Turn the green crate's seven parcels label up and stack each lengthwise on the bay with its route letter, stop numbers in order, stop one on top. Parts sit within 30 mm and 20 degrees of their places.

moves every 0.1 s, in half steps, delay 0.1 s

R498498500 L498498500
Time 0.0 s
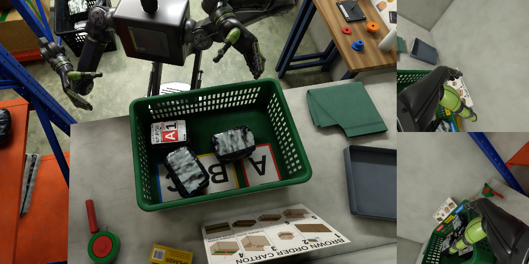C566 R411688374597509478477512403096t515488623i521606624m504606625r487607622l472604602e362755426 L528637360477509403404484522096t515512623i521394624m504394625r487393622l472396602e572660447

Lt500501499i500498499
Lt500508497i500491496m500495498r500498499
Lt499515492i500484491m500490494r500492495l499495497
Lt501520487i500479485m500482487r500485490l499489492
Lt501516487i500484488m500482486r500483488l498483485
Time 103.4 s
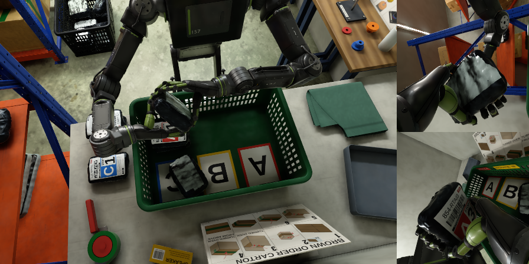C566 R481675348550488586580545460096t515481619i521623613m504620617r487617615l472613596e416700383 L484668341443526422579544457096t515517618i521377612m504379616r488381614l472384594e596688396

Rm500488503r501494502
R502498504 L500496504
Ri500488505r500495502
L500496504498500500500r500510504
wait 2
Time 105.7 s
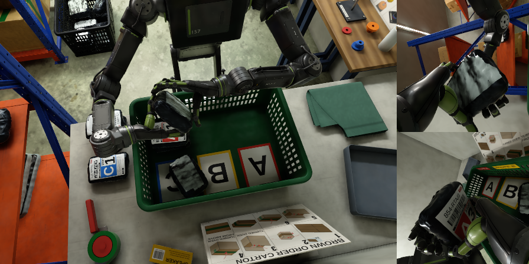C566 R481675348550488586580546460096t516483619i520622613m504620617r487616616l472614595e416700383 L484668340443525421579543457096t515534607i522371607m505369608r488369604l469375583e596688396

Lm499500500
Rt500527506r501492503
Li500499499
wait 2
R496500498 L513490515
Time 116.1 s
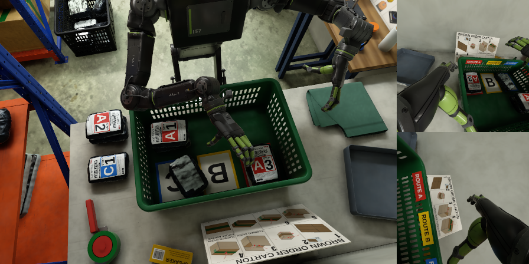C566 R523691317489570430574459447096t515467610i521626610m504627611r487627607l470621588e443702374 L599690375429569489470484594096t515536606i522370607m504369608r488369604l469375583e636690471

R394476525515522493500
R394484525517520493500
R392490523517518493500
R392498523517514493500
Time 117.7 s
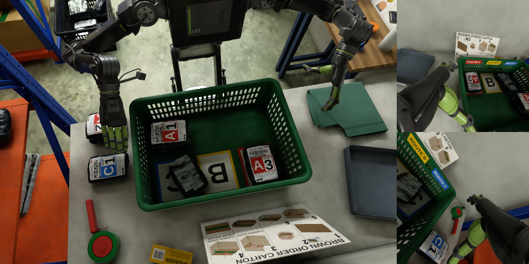C566 R432701339478594474534483408096t515467610i521626610m504627611r487627607l470621588e385695419 L599690375429569489470484594096t515536606i522370607m504369608r488369604l469375583e636690471

R420552549514510503500
R422554555512510503500
R425556560512510503500
R427556564510508503500
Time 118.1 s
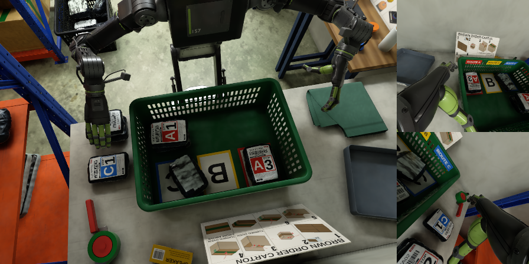C566 R415713350476596485527492404096t515467610i521626610m504627611r487627607l470621588e386705436 L599690375429569489470484594096t515536606i522370607m504369608r488369604l469375583e636690471

R431556566510508503500
R439556563510508501500
R447554561508506501500
R456552552506506502500
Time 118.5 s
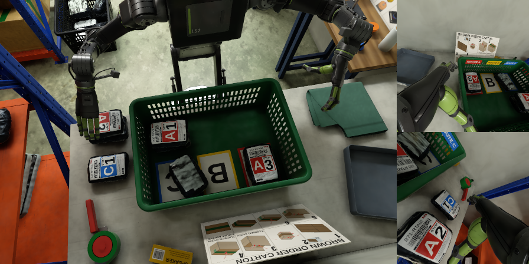C566 R399725364474596494521499402096t515467610i521626610m504627611r487627607l470621588e393714454 L599690375429570489470484594096t515536606i522370607m504369608r488369604l469375583e636690471

R467548543
R482528524504502500500
R495508506
hold
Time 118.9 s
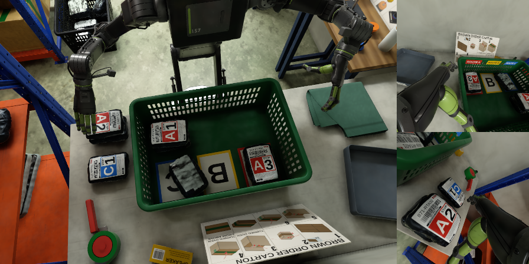C566 R392734373474596497519502402096t515467610i521626610m504627611r487627607l470621588e399717465 L599690375429570489470484594096t515536606i522370607m504369608r488369604l469375583e636690471

hold
hold
hold
R500500498
R502502496
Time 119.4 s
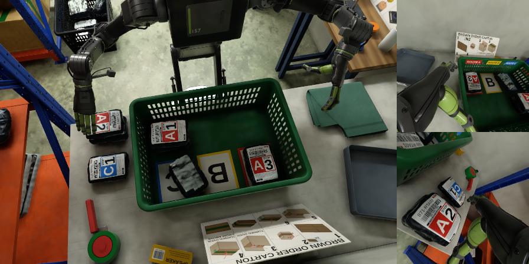C566 R392734373474596498518503402096t515467610i521626610m504627611r487627607l470621588e399717464 L599690375429570489470484594096t515536606i522370607m504369608r488369604l469375583e636690471

hold
hold
hold
R504518502500502500500
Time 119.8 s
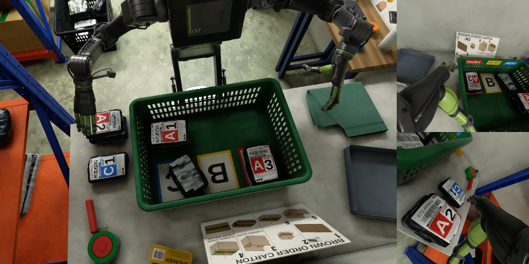C566 R393735373474596498518503402096t515467610i521626610m504627611r487627607l470621588e399717464 L599690375429570489470484594096t515536606i522370607m504369608r488369604l469375583e636690471

R508538503
R510546503500502500500
R508544503
R506540502500502500500
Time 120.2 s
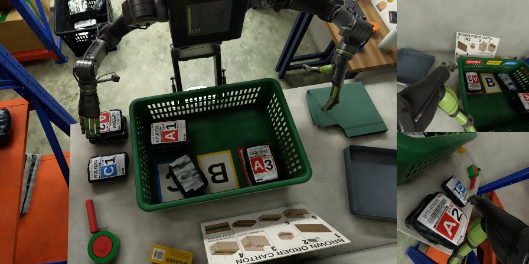C566 R394742373473596498517503402096t515467610i521626610m504627611r487627607l470621588e402719466 L599690375429570489470484594096t515536606i522370607m504369608r488369604l469375583e636690471

R504536502
R504534502
R502528500
R500526500
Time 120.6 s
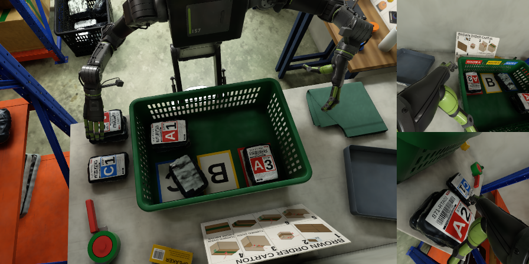C566 R395750374474596499516503401096t515467610i521626610m504627611r487627607l470621588e406722469 L599690375429570489470484594096t515536606i522370607m504369608r488369604l469375583e636690471

R500520500
R502512500
hold
hold
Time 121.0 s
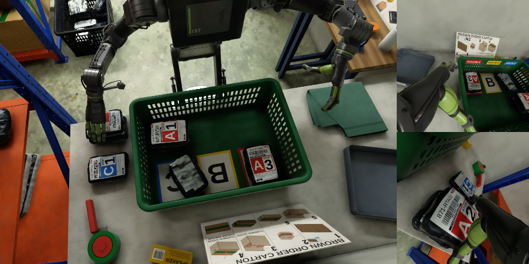C566 R396754374474596499516503401096t515467610i521626610m504627611r487627607l470621588e407723469 L599690375429570489470484594096t515536606i522370607m504369608r488369604l469375583e636690471

R498498500
Rt500502502i500495504m500495504r500496504l501495505
Rt500504504
Ri500495504m500495504r500496504l501495505
Rt500503502i500495504m500496504r500495504l500495504
